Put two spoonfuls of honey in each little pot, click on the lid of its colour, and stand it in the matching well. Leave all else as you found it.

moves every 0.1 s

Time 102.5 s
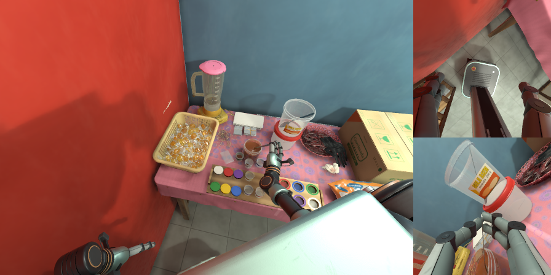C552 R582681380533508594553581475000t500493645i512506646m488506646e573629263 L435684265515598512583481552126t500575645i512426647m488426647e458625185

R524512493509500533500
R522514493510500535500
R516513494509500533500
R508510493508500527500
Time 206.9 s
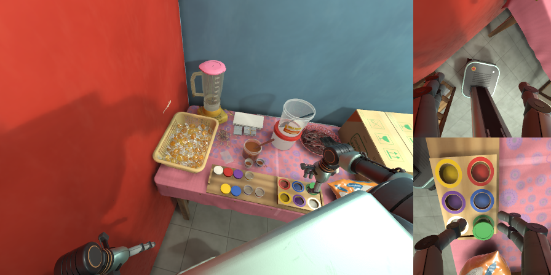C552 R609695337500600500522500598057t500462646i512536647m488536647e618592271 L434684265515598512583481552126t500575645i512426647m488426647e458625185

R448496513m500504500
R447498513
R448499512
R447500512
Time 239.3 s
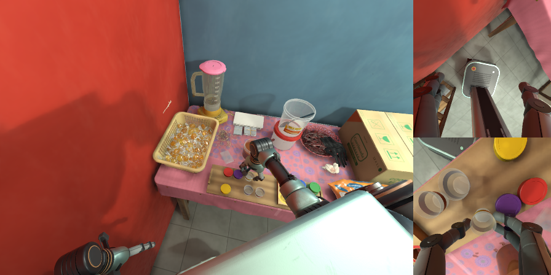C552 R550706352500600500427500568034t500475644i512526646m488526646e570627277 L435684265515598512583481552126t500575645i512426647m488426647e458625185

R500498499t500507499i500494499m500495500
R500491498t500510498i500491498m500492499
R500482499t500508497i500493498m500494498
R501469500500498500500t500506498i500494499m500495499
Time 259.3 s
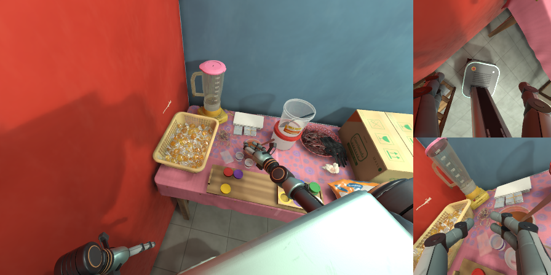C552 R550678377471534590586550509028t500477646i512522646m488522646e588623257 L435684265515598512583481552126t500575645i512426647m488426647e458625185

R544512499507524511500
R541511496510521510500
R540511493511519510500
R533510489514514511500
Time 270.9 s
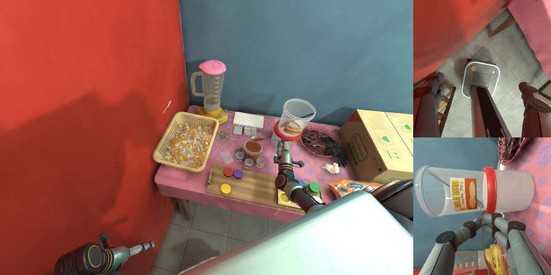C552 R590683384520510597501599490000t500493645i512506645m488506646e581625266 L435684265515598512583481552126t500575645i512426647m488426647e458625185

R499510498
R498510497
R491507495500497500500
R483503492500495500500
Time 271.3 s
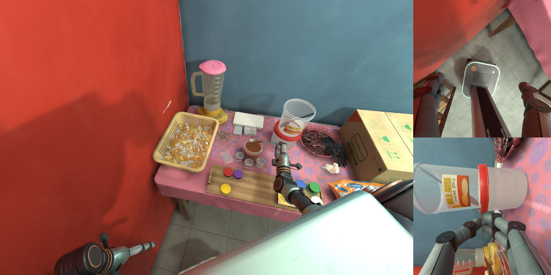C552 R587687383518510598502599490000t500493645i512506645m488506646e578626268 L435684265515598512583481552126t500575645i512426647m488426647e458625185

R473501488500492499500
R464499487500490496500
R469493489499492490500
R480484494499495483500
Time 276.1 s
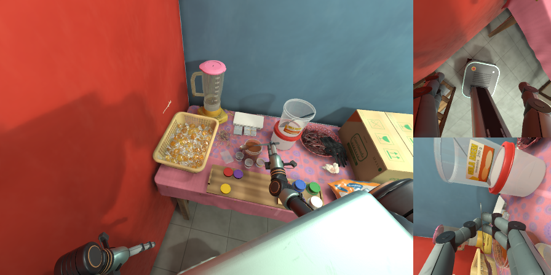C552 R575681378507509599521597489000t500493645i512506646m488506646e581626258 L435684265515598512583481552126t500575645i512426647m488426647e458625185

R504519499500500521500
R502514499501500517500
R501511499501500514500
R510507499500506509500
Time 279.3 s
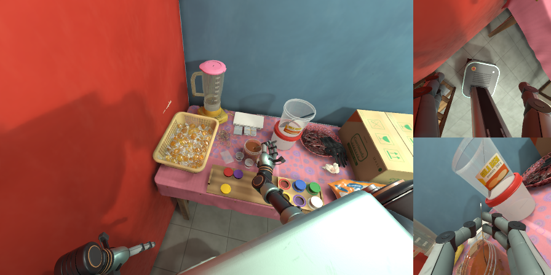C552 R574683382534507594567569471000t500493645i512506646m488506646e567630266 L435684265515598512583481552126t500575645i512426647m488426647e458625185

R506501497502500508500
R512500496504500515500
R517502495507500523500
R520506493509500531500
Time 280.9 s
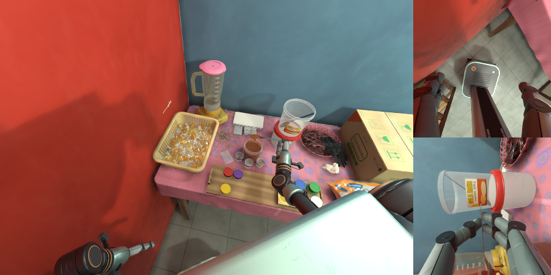C552 R587675379527510596498599490000t500493645i512506646m488506646e584625258 L435684265515598512583481552126t500575645i512426647m488426647e458625185

hold
hold
R499498499
hold
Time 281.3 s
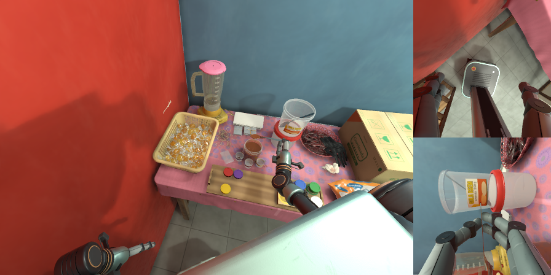C552 R587674379527510596498600490000t500493645i512506646m488506646e584625258 L435684265515598512583481552126t500575645i512426647m488426647e458625185

hold
R500499499
hold
hold
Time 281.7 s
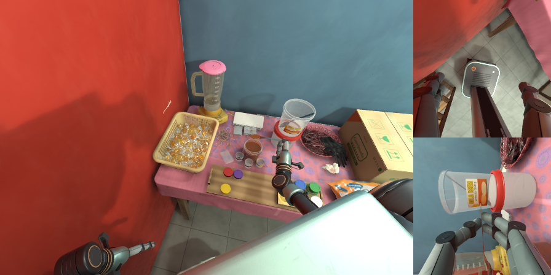C552 R587674379527510596498600490000t500493645i512506646m488506646e584625258 L435684265515598512583481552126t500575645i512426647m488426647e458625185

hold
hold
hold
hold
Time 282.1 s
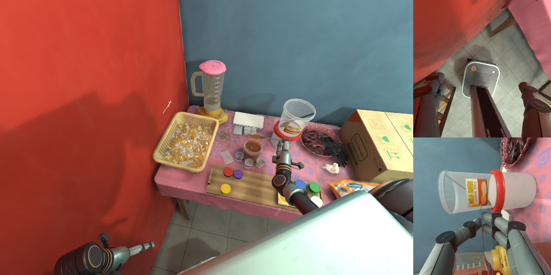C552 R587674379527510596498600490000t500493645i512506646m488506646e584625258 L435684265515598512583481552126t500575645i512426647m488426647e458625185

hold
hold
hold
hold
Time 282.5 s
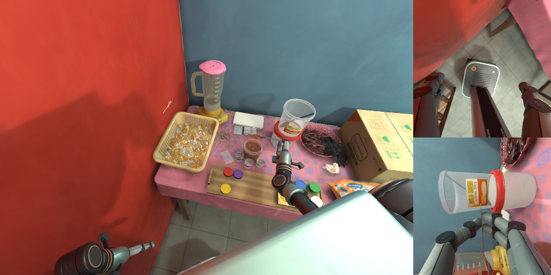C552 R587674379527510596498600490000t500493645i512506646m488506646e584625258 L435684265515598512583481552126t500575645i512426647m488426647e458625185

hold
hold
hold
hold
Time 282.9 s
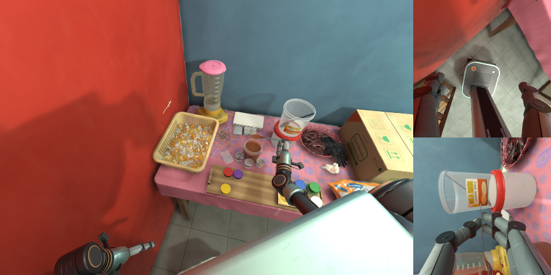C552 R587674379527510596498600490000t500493645i512506646m488506646e584625258 L435684265515598512583481552126t500575645i512426647m488426647e458625185

hold
hold
hold
R502503500500500501500
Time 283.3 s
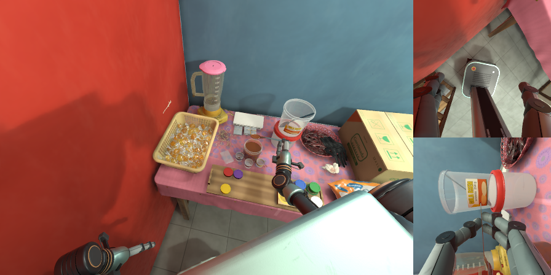C552 R587675379527510596498600490000t500493645i512506646m488506646e584625258 L435684265515598512583481552126t500575645i512426647m488426647e458625185

R504507502500499501500
R507513505500497500500
R508517506500496500500
R506519506500496500500
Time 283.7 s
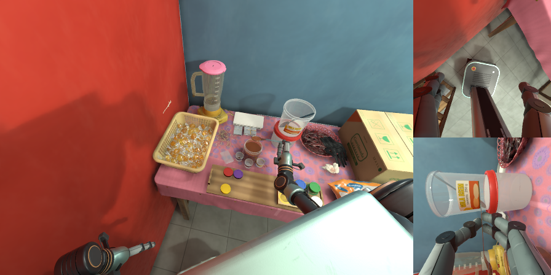C552 R590681381523510597498600490000t500493645i512506646m488506646e583625262 L435684265515598512583481552126t500575645i512426647m488426647e458625185

R501518504500495500500
R491512499500495499500
R481506495500494498500
R469503492499492497500
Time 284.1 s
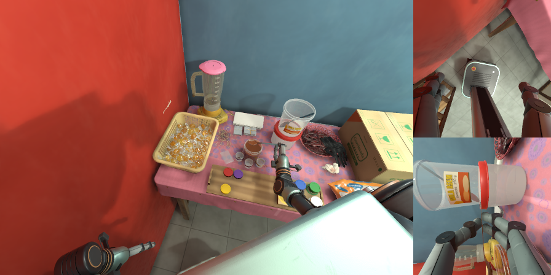C552 R584686381515510598501599490000t500493645i512506646m488506646e579626265 L435684265515598512583481552126t500575645i512426647m488426647e458625185

R462501490499490495500
R469493492499492489500
R481485496499495482500
R487479499499498474500
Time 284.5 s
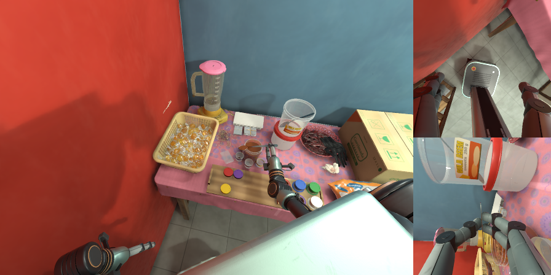C552 R573683379507510599522597489000t500493645i512506646m488506646e578627260 L435684265515598512583481552126t500575645i512426647m488426647e458625185

R486477500499499469500
R480476500499500466500
R475478500498500464500
R471481500498500464500
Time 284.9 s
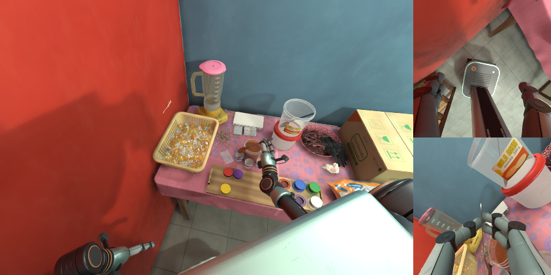C552 R565674379512508599565575487000t500493645i512506646m488506646e577628256 L435684265515598512583481552126t500575645i512426647m488426647e458625185

R467482501499500463500
R467485501499500466500
R471488501499500471500
R479491500499499480500
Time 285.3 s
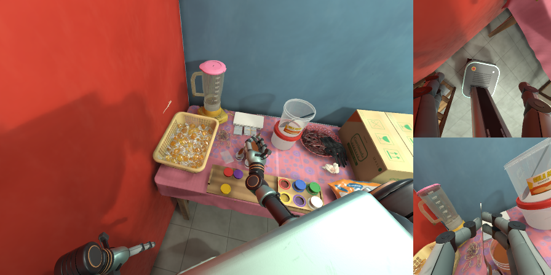C552 R552668380514504599591539485000t500493645i512506646m488506646e567631254 L435684265515598512583481552126t500575645i512426647m488426647e458625185

R486491500500499487500
R491491500500500491500
R492490500500500493500
R492490499500500494500
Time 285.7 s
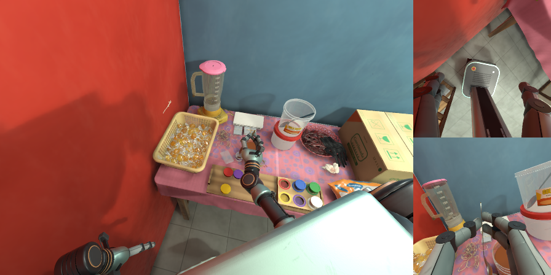C552 R548665380514502599595527486000t500493645i512506646m488506646e564631254 L435684265515598512583481552126t500575645i512426647m488426647e458625185

R492491499499500494500
R492491499499500494500
R492491500500500493500
R492492500500500493500
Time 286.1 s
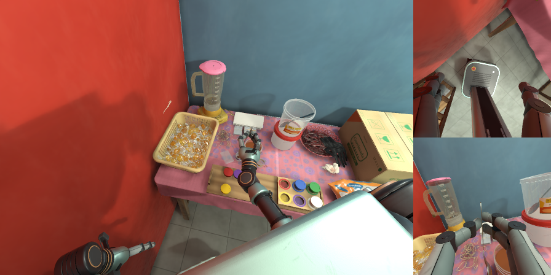C552 R544661380515502599597517485000t500493645i512506646m488506646e562631253 L435684265515598512583481552126t500575645i512426647m488426647e458625185

R492491500500500493500
R494492499500499495500
R496493499
R499496499
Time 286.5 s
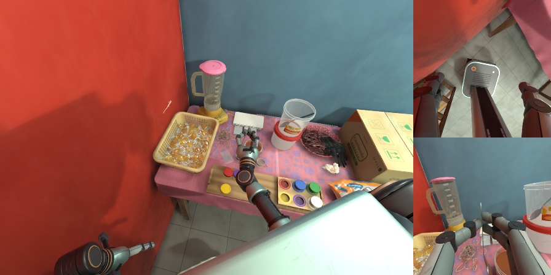C552 R542659380514501599598512486000t500493645i512506646m488506645e561632252 L435684265515598512583481552126t500575645i512426647m488426647e458625185

R500497499
R501497499
hold
hold
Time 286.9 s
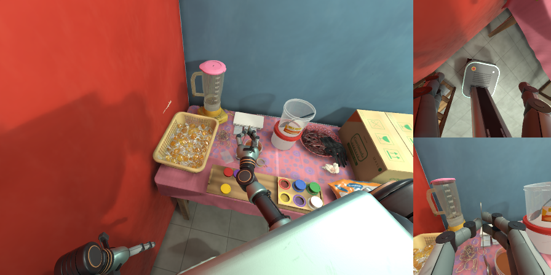C552 R542658380514501599598512486000t500493645i512506646m488506645e561632252 L435684265515598512583481552126t500575645i512426647m488426647e458625185

hold
hold
hold
hold
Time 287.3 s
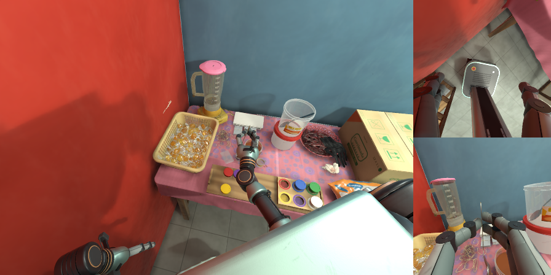C552 R542658380514501599598512486000t500493645i512506646m488506645e561632252 L435684265515598512583481552126t500575645i512426647m488426647e458625185

R501500499
hold
R500499499
hold
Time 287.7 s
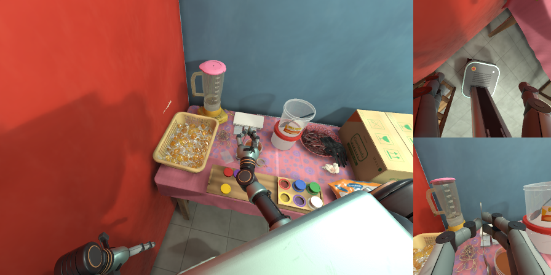C552 R542658380514501599598512486000t500493645i512506646m488506645e561632252 L435684265515598512583481552126t500575645i512426647m488426647e458625185

hold
hold
hold
hold
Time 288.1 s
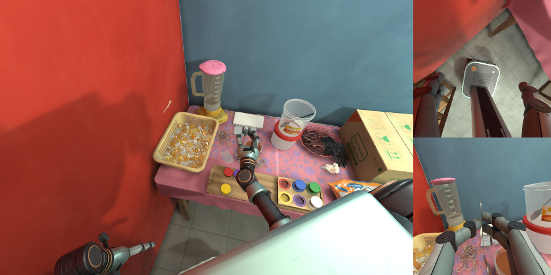C552 R542658380514501599598512486000t500493645i512506646m488506645e561632252 L435684265515598512583481552126t500575645i512426647m488426647e458625185

R505498499500501504500
R511497498500501509500
R520499498501500516500
R529502498502500523500
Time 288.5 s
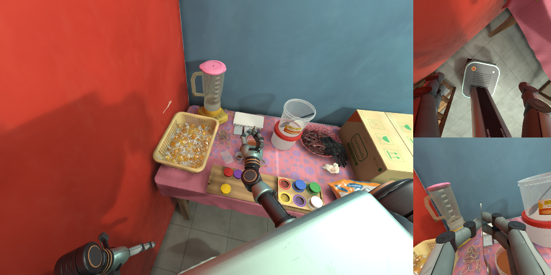C552 R548658380514503599595529486000t500493645i512506646m488506645e565631252 L435684265515598512583481552126t500575645i512426647m488426647e459625185

R536509497502500529500
R538514497502500533500
R538520497501500535500
R535523498501500536500
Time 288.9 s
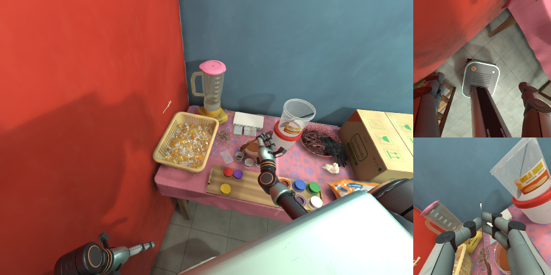C552 R564665379512507599571569487000t500493645i512506646m488506646e578627253 L435684265515598512583481552126t500575645i512426647m488426647e458625185

R528526498502501534500
R523526498502501532500
R518527498501500530500
R514528498501500530500
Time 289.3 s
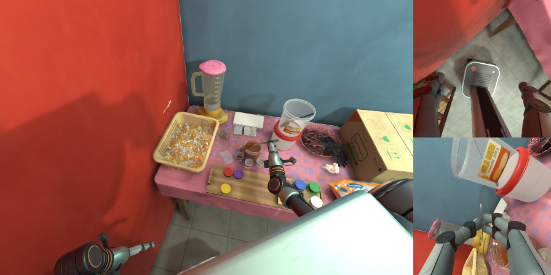C552 R573677379508510599534593488000t500493645i512506646m488506646e582626256 L435684265515598512583481552126t500575645i512426647m488426647e458625185

R511527499501500529500
R506521499501500522500
R503515499501501517500
R501511499501501514500
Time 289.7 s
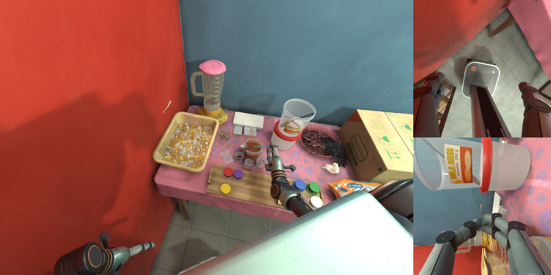C552 R576686378506510599504599490000t500493645i512506646m488506646e579627261 L435684265515598512583481552126t500575645i512426647m488426647e458625185

R506508499500503510500
R521503499500511505500
R529497499499517498500
R524490499498515489500
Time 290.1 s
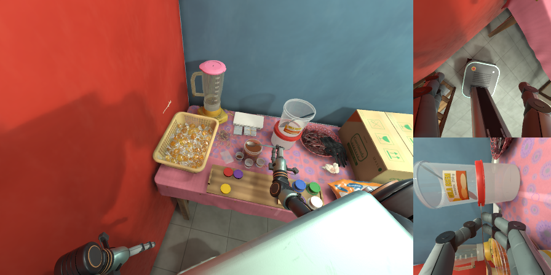C552 R585686378521510597499599489000t500493645i512506646m488506646e578627263 L435684265515598512583481552126t500575645i512426647m488426647e458625185

R513484500496510480500
R501480501493505472500
R491478502491502466500
R482485503489500462500
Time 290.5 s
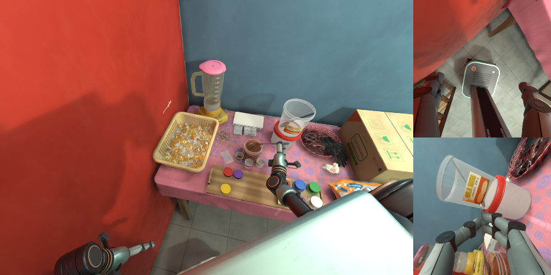C552 R585679379532509594538590478000t500493645i512506646m488506646e578627261 L435684265515598512583481552126t500575645i512426647m488426647e458625185

R477496505489500461500
R475506507492500470500
R477512506496500482500
R484511504
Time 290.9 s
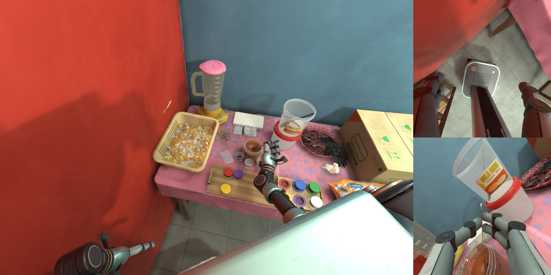C552 R575682382535506594568567470000t500493645i512506646m488506645e569630265 L435684265515598512583481552126t500575645i512426647m488426647e458625185

R492507501499499499500
R499503499500499503500
R504502497501500506500
R509500496503500511500
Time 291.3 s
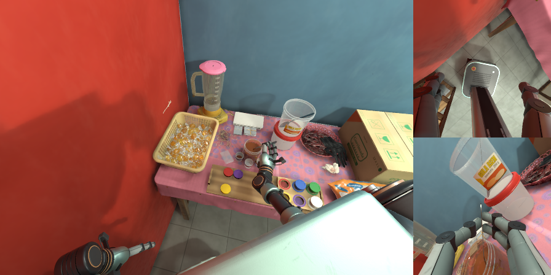C552 R575684382534508594564571471000t500493645i512506646m488506645e567630266 L435684265515598512583481552126t500575645i512426647m488426647e458625185

R514499495505500517500
R519503494508500526500
R522508494510500535500
R520509494510500536500
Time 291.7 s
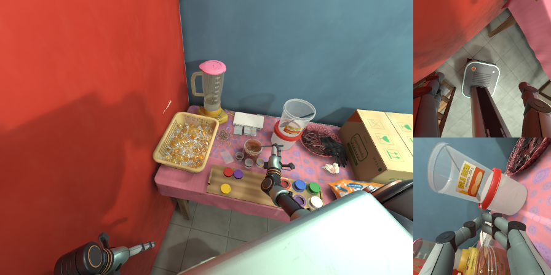C552 R583686380530510595530593481000t500493645i512506646m488506645e572629265 L435684265515598512583481552126t500575645i512426647m488426647e458625185

R514504495509500531500
R507498496507500524500
R504493498505500517500
R502487499503501510500
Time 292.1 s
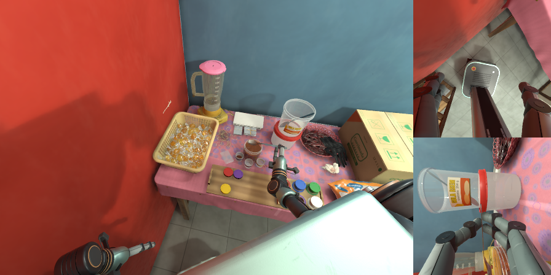C552 R586686379527510596500599490000t500493645i512506646m488506645e577628264 L435684265515598512583481552126t500575645i512426647m488426647e458625185

R501482499
R501479498500500501500
R501478499
R501482499
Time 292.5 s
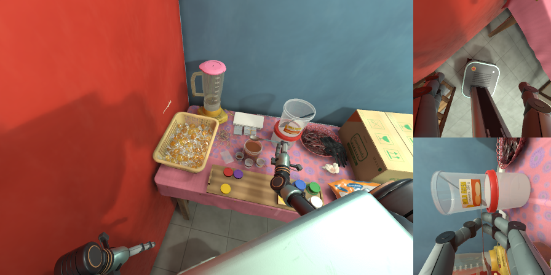C552 R587678379527511596497599490000t500493645i512506646m488506645e582626259 L435684265515598512583481552126t500575645i512426647m488426647e458625185

R501486499
R500490499
hold
hold
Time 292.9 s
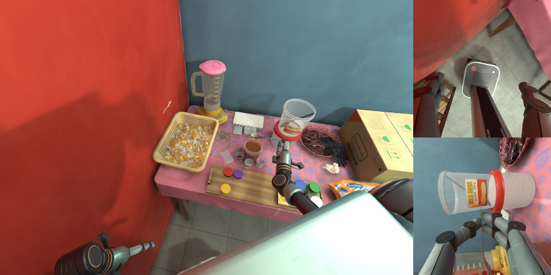C552 R587675379527510596498599490000t500493645i512506646m488506645e584625258 L435684265515598512583481552126t500575645i512426647m488426647e458625185

R500499499
hold
hold
hold
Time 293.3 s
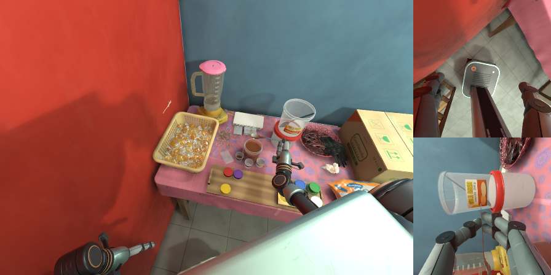C552 R587675379527510596498599490000t500493645i512506646m488506645e584625258 L435684265515598512583481552126t500575645i512426647m488426647e458625185

hold
hold
hold
hold
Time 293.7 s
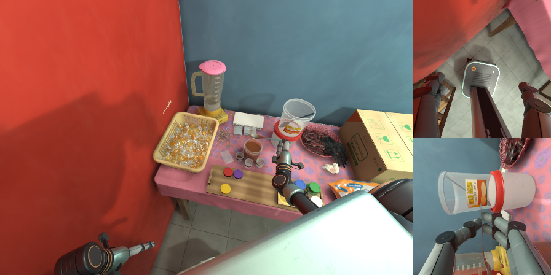C552 R587675379527510596498599490000t500493645i512506646m488506645e584625258 L435684265515598512583481552126t500575645i512426647m488426647e458625185

hold
hold
hold
hold
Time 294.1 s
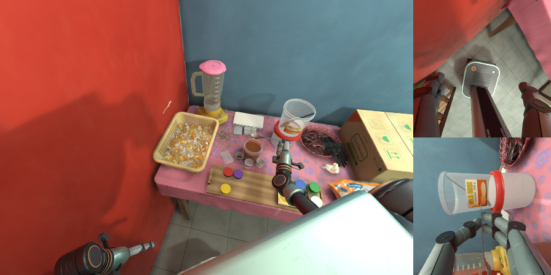C552 R587675379527510596498599490000t500493645i512506646m488506645e584625258 L435684265515598512583481552126t500575645i512426647m488426647e458625185

hold
hold
R500502499499500496500
R499505499498500492500
